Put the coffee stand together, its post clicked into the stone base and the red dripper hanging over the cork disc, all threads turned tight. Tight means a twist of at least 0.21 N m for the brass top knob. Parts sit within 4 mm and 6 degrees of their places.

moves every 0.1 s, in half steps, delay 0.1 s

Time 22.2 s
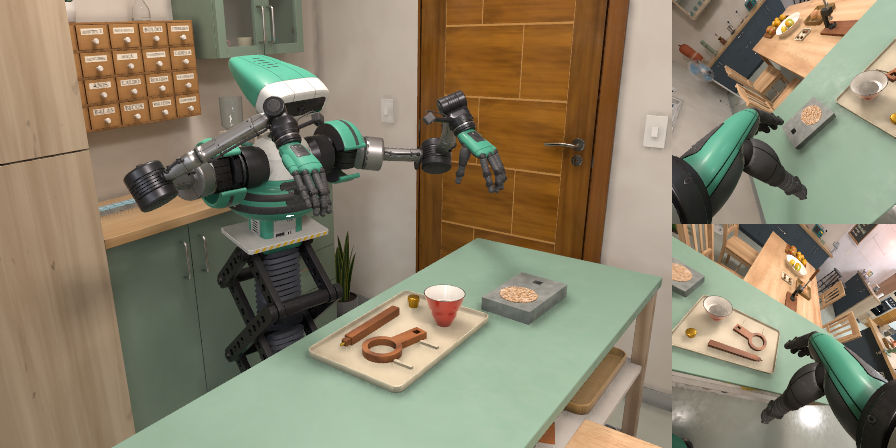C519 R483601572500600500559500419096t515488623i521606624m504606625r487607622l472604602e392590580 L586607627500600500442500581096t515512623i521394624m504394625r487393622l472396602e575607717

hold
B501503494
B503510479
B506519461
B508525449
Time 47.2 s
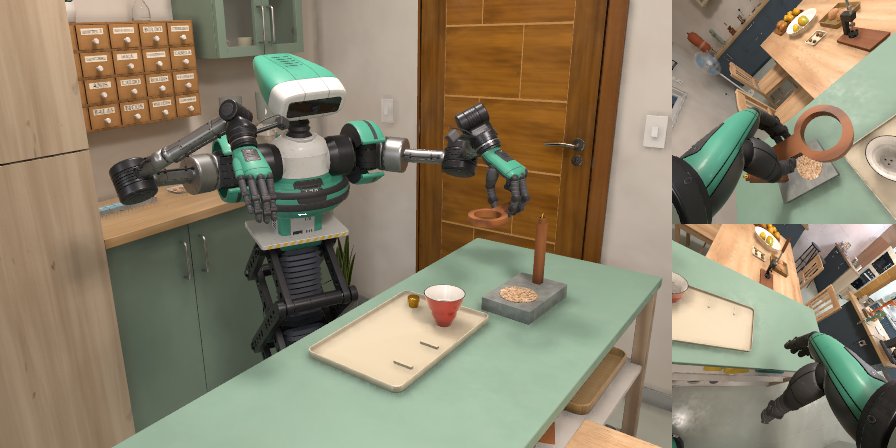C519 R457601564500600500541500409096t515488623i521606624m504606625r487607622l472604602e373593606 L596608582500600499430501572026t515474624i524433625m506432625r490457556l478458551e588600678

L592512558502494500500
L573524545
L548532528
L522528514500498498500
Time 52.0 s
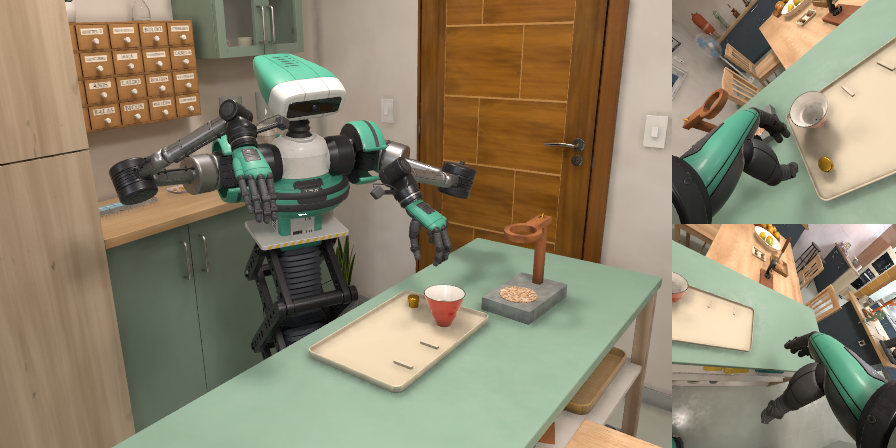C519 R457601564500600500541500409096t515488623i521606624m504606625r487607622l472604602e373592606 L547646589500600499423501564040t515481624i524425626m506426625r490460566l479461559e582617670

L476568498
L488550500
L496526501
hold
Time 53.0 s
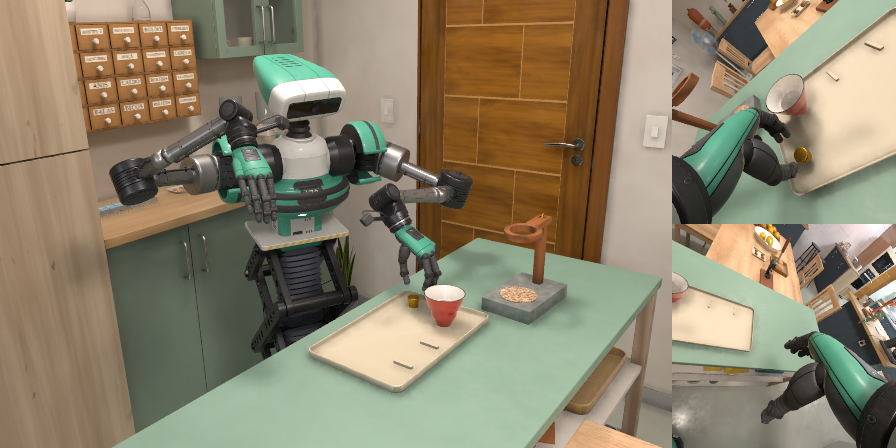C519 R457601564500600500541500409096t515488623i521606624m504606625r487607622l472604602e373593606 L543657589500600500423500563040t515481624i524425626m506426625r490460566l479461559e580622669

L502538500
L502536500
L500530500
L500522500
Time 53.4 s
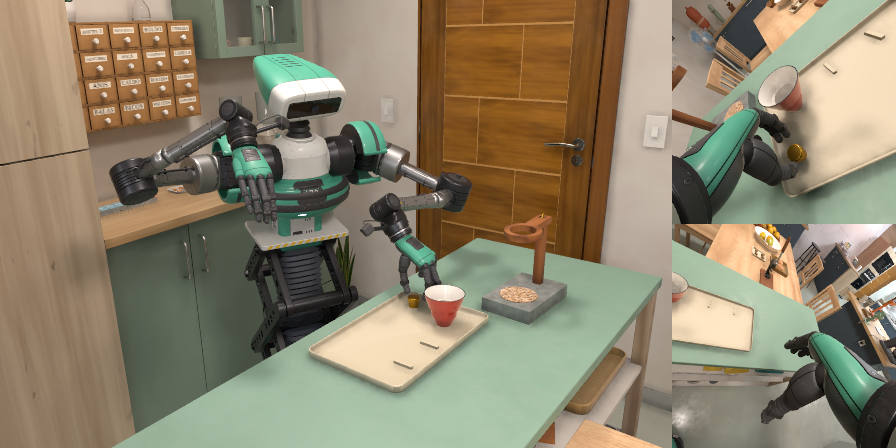C519 R457601564500600500541500409096t515488623i521606624m504606625r487607622l472604602e373593606 L543665588500600500423500563040t515481624i524425626m506426625r490460566l479461559e579625670

L500512502
hold
hold
hold
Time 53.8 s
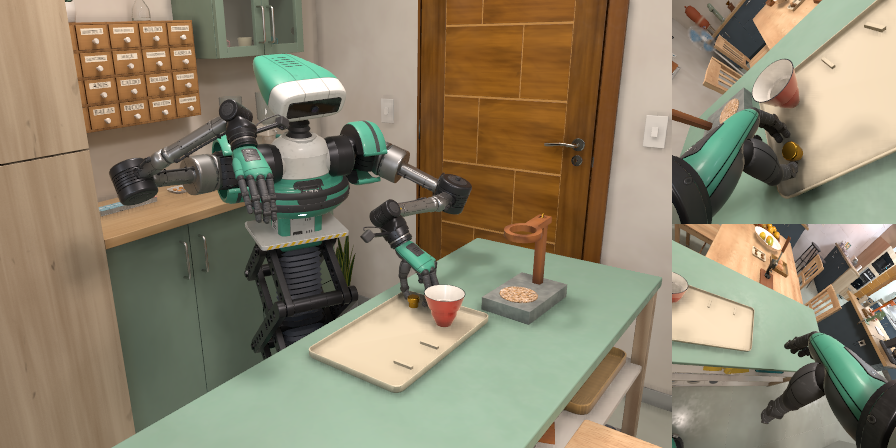C519 R457601564500600500541500409096t515488623i521606624m504606625r487607622l472604602e373593606 L543667589500600500423500563040t515481624i524425626m506426625r490460566l479461559e579625671

hold
Lt500497500i500503500m500503500
Lt500495500i500506500m500505500
hold
Lt501500500i500506500m500505500
Lt500502500i500506500m500505500
Li500506500m500505500
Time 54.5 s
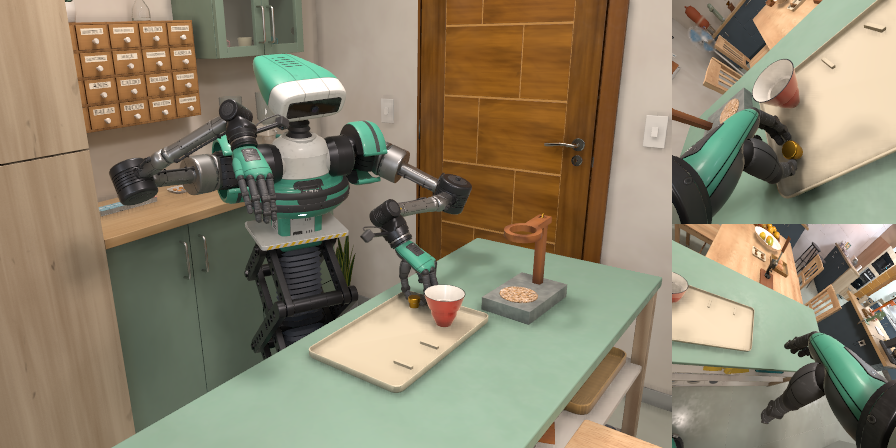C519 R457601565500600500541500409096t515488623i521606624m504606625r487607622l472604602e373593606 L543667589500600500423500563030t515478624i524433626m506432625r490460566l479461559e579625671

Lt500501500i500506500m500505500
Li500504500m500505500
L498500500i500500499m500505500
Lm500505500
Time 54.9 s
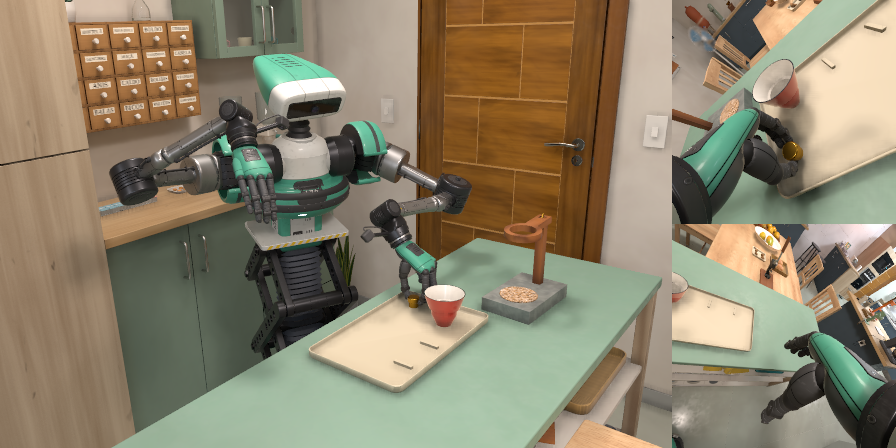C519 R457601564500600500541500409096t515488623i521606624m504606625r487607622l472604602e373593606 L543667589500600500423500563026t515479625i524438626m506438625r490460566l479461559e579625671

Lm500505500
Lm500505500
Li500499501m500505500
Lm500503500
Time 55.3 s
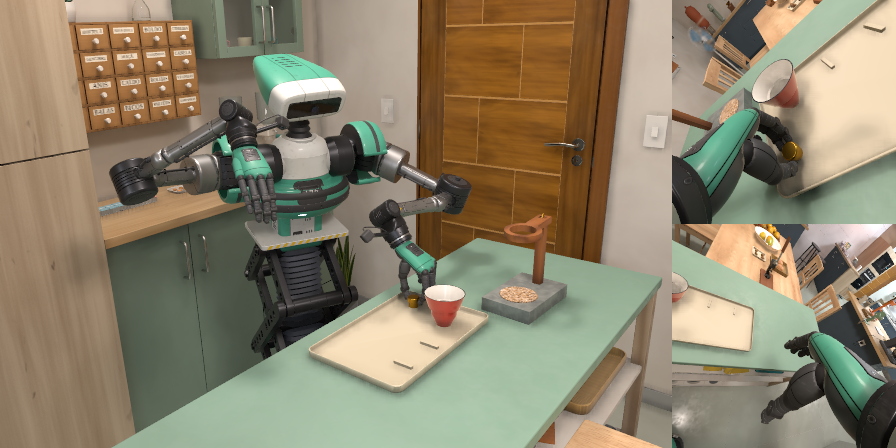C519 R457601565500600500541500409096t515488623i521606624m504606625r487607622l472604602e373593606 L543667589500600500423500563024t515479625i524437625m506444626r490460566l479461559e579625671

Lt501491499i499501500m500502499r500500499
Lt501487498i499504499m500503498r500500497l500500497
Ll501500497
Lt500489498i499506498m500506497r500500497
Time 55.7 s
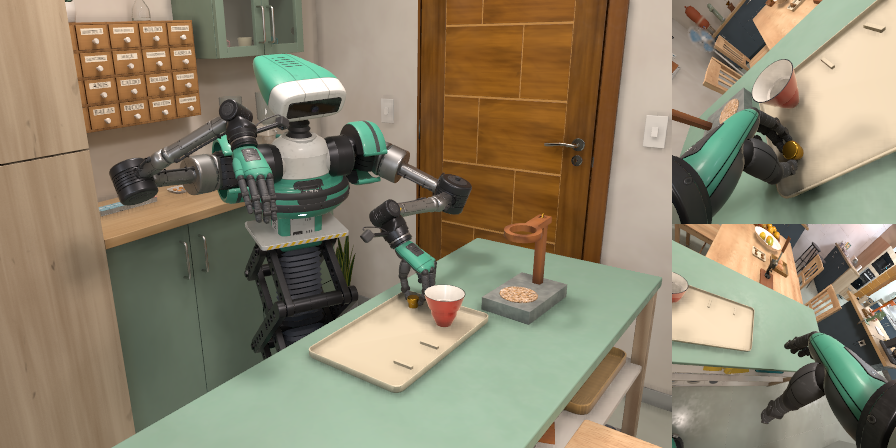C519 R457601565500600500541500409096t515488623i521606624m504606625r487607622l472604602e373593606 L543667589500600500423500563019t515475624i523436625m506446625r490460564l479461558e579625671

Lt500488498i499507498r500500497l501499498
Lt500486497i499508498m499507497l500500498
Lr500500497l500500498
L502496500t501485496i499510497m499507497r500500497l500500498
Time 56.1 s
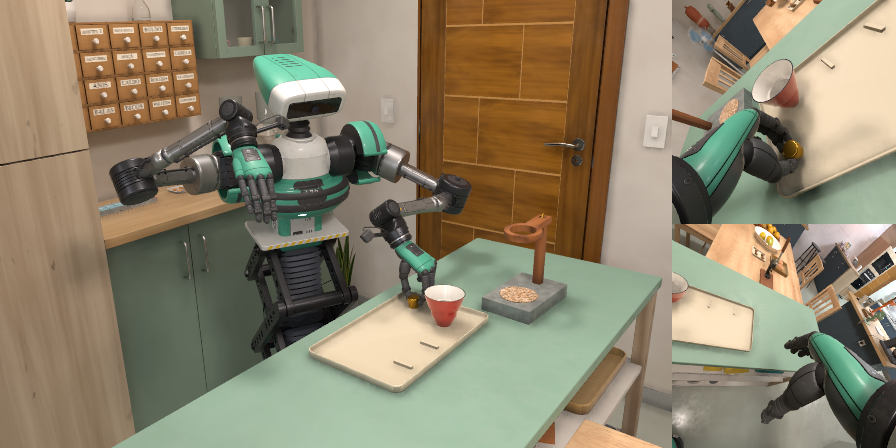C519 R457601565500600500541500409096t515488623i521606624m504606625r487607622l472604602e373593606 L543667589500600500423500563017t515474624i524437625m506448624r491460561l479460555e579625671

L504476501500496500500m500505498l500499498
L506452501500492500500e502478490
L512432502500482500500t501485496i498511497r499499498l500499498e499472484
L519420505500470500500e495472479
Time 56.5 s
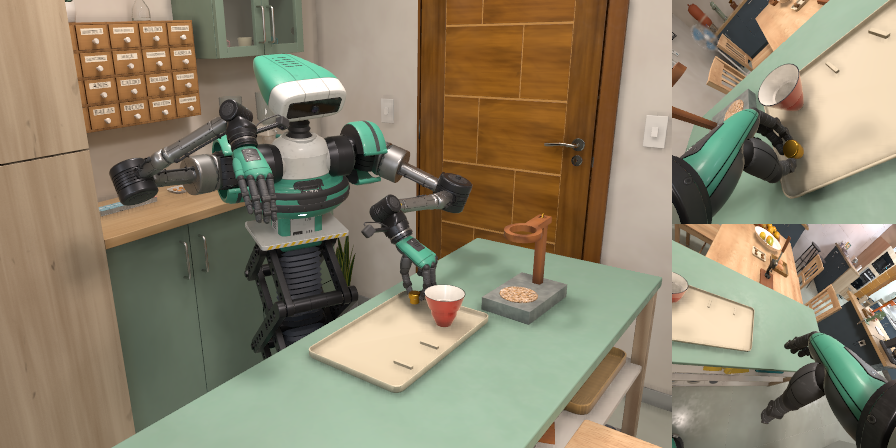C519 R457601564500600500541500409096t515488623i521606624m504606625r487607622l472604602e373593606 L544661589500600500420500560016t515474624i524437626m506449624r491460558l479460553e579622669

L529418507500464500500t501483495i498512496e499460480
L539420507500462500500t501481495i498513496m500505498r500499499l500499499e507438485
L547426508500462500500t502480494i498514495m500506497r500498499e512422492
L553428511500462500500t502479494i497515495m500507497e514414500
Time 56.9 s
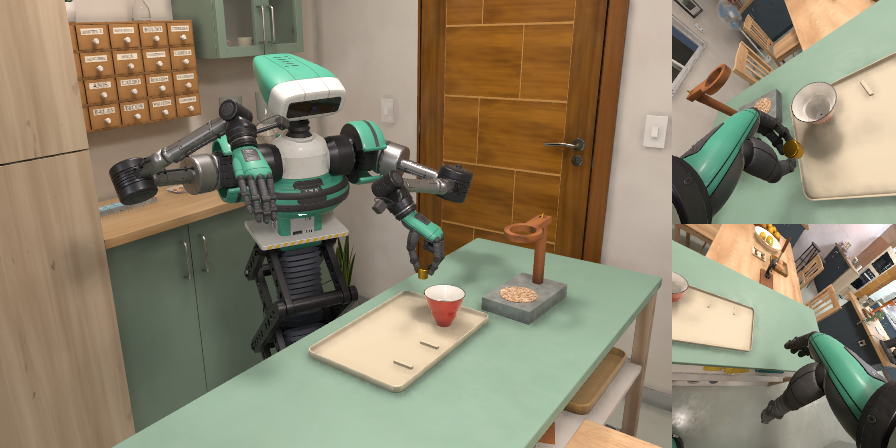C519 R457601564500600500541500409096t515488623i521606624m504606625r487607622l472604602e373592606 L551644590500600499407500537015t515473624i525437626m506449624r490459557l478458551e581610666

L557432512500462500500e511412506
L561434512502462500500e508412512
L565438513502462500500e504416515
L569442514500462500500e501430516
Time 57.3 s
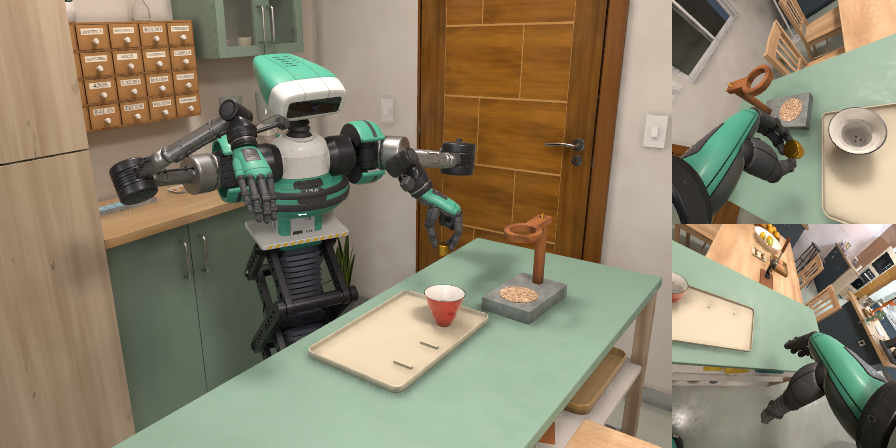C519 R457601564500600500541500409096t515488623i521606624m504606625r487607622l472604602e373593606 L564630592500600499401500510015t515474624i524438626m507450624r490458556l478458551e582592668

L569444512500464500500e497434516
Re500498500 L571450514500464500500e494440513
L573452514500462500500m499505498e491444515
L575454515500462500500e488452508
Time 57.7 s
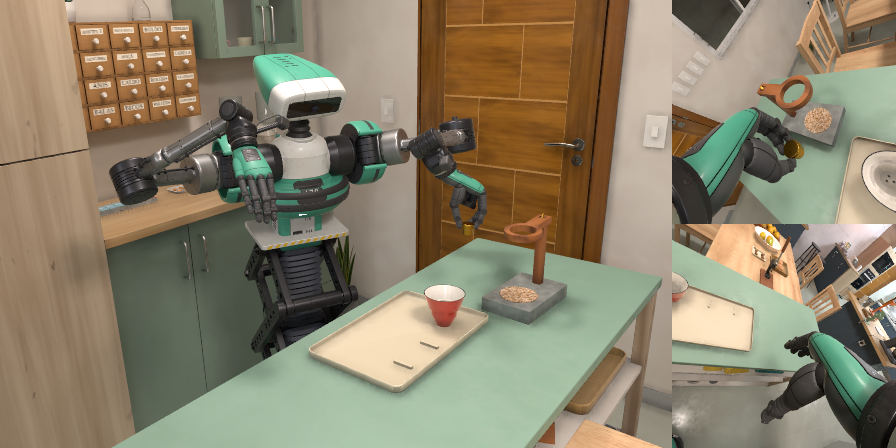C519 R457601564500600500541500409096t515488623i521606624m504606625r487607622l472604602e373592606 L579619595500600499402500483015t515474624i524438626m507450624r490458556l478458551e581579672

L577458513500464500500e487460504
L577462513500464500500e482460497
L579466515500462498500e477460492
L580468516500462498500e476470486
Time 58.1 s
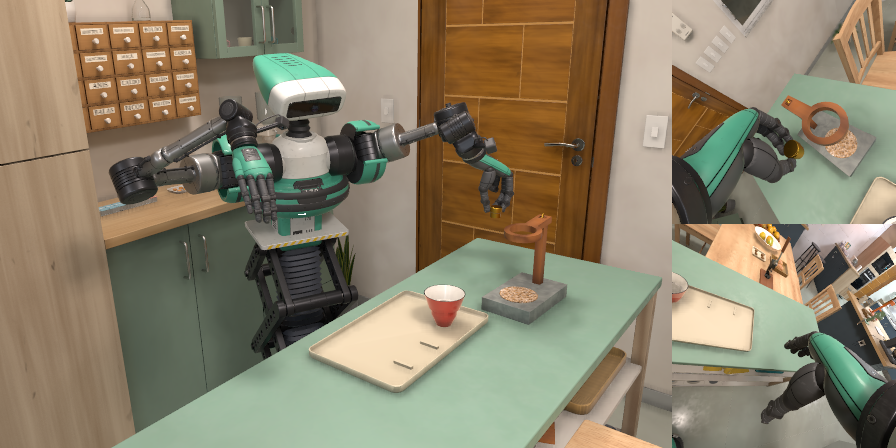C519 R457601564500600500541500409096t515488623i521606624m504606625r487607622l472604602e373592606 L595611598499600499410499456015t515473624i524437626m506450625r490458556l478458551e578570672

L582472516500462498500e481492481
L584480516500464500500e483506471
L582496516500464500500e482520462
L575506513500466498500e475526457
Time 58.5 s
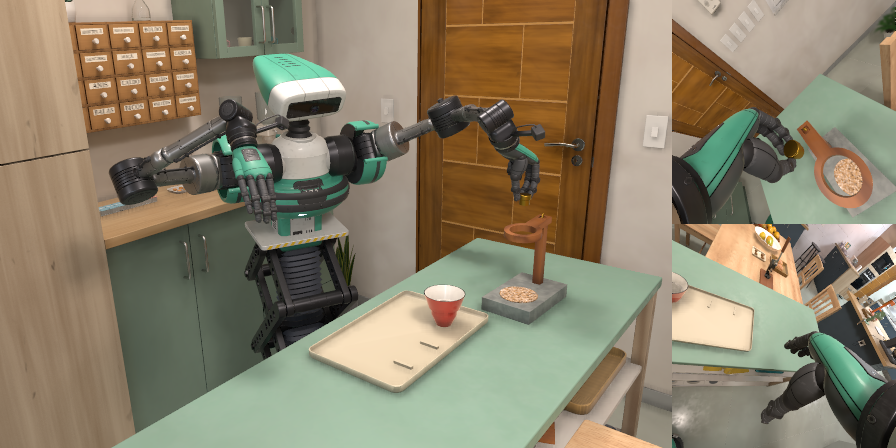C519 R457601565500600500541500409096t515488623i521606624m504606625r487607622l472604602e373592606 L613606601499600499425499433015t515473624i524437626m506450625r490458556l478458551e574571665

L553518509500476498500
L530524505500486498500t503478494m500504498
L512520502
hold
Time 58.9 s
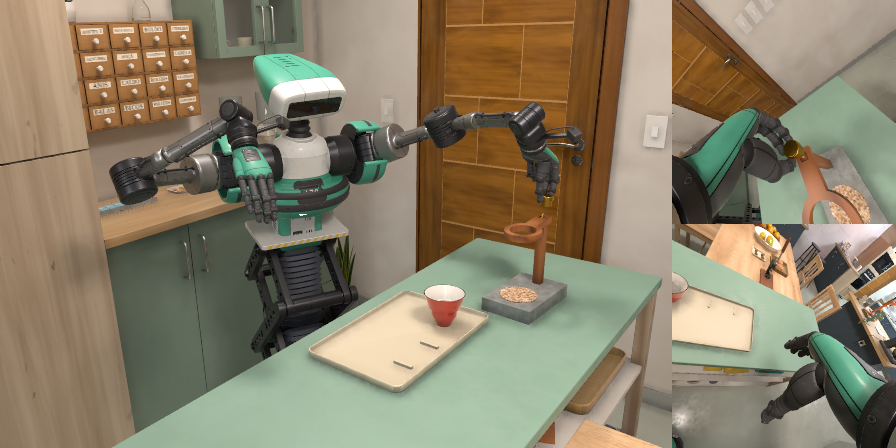C519 R457601564500600500541500409096t515488623i521606624m504606625r487607622l472604602e373592606 L623610603499600500437499422015t515473624i524437626m506450625r490458556l478458551e571575660

hold
hold
L496506501500500498500
L491512503
